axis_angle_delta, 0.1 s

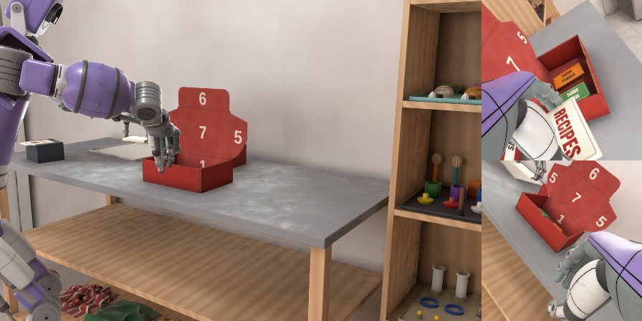R 404 -401 153, 9 14 -99, 52 84 17, 24, tips 15 27 124, 24 67 125, 6 66 125, -10 41 66. L 417 124 141, -1 0 -100, -75 66 0, 85, tips 15 3 124, 23 -98 126, 6 -98 125, -10 -42 56. Base. Camera 167 -1618 433, 34 92 -21, 94 -34 1

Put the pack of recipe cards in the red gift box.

right position: 0.0 0.0 0.0; rotation: 0.98 -0.21 -0.05 0.1; gripper: 2.3; thumb: 0.0 0.0 0.0; middle: 0.0 0.0 0.0; ring: 0.0 0.0 0.1
left position: 3.8 -5.3 -0.1; rotation: -0.07 -0.18 -0.98 5.1; gripper: 7.0; thumb: 0.1 -1.6 0.1; index: 0.0 0.6 0.1; middle: 0.0 0.9 0.0; ring: 0.0 0.0 0.0
base: 0.0 0.0 0.0
